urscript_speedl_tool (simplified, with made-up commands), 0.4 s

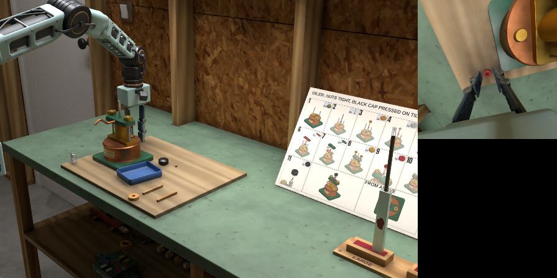R -251 610 1603, -1 100 -1, -70 -1 -71, 33. Base. Camera 650, 0 36 93, 100 0 0

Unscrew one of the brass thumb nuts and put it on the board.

speedl(in_tool([0.008, 0.009, -0.165, -0.01, -0.02, 0.09]), a=5)
rq_move(194)
set_base([0.000, 0.000, 0.000])
